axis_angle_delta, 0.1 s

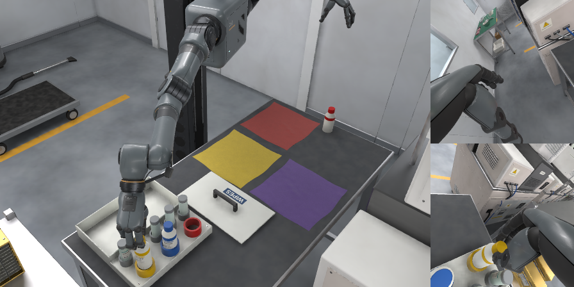R 240 -937 174, 2 1 -100, 31 -95 -1, 18, tips 17 28 123, 25 63 125, 6 63 125, -13 42 57. L 478 266 360, -1 -1 -100, -100 0 1, 96, tips 17 13 122, 29 -106 123, 6 -107 125, -18 -107 121. Base. Camera 700 -1469 1039, -32 71 -63, 91 41 0

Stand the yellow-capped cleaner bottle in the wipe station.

right position: 0.0 0.0 -0.5; gripper: 0.4; thumb: 0.2 1.4 -0.3; index: -0.1 -0.8 -0.2; middle: 0.0 -0.7 -0.2; ring: 0.0 -0.1 0.1
left position: 0.0 0.0 0.0
